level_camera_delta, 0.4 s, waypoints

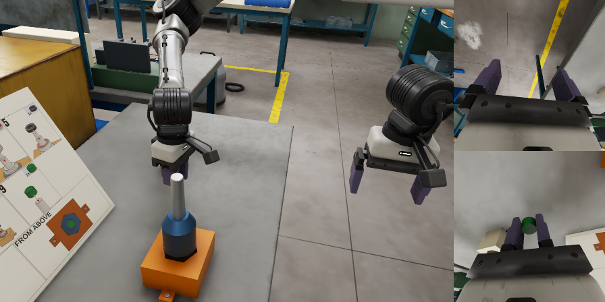R -96 457 608, 0 100 0, -41 0 -91, 25. L 293 351 458, 0 100 0, -97 0 23, 94. Camera 1319, 2 53 85, 100 -4 0

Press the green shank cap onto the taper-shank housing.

R511390435501447500475 L500500500
